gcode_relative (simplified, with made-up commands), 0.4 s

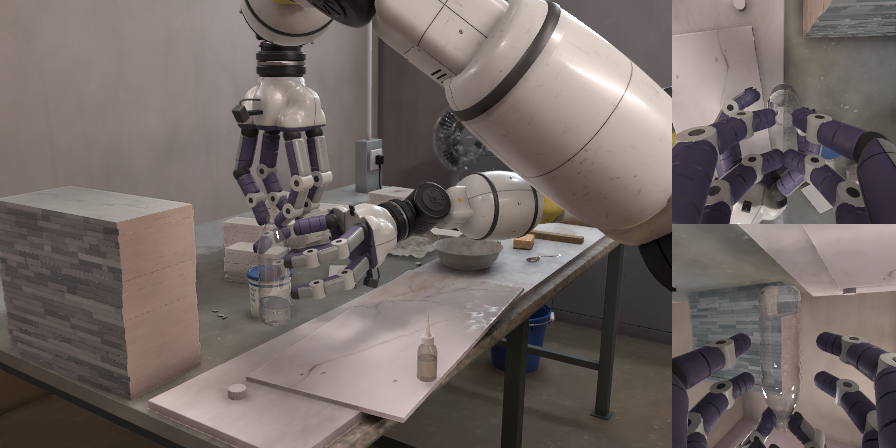R 683 510 132, 6 98 -19, -100 6 0, 85, tips 29 -55 234, 29 55 234, -29 55 234, -29 -55 234. L 696 499 231, 1 1 -100, 96 28 1, 16, tips 30 20 234, 29 -22 234, -29 -10 230, -29 10 230. Camera -329 1158 501, 77 -59 -23, -61 -80 -1

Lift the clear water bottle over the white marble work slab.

T1 G91 G1 X-0.2 Y3.2 Z-0.6 A0.0 B0.1 C0.1 S85.2
T2 G91 G1 X-2.5 Y-2.1 Z0.0 A0.0 B0.0 C0.0 S1.9
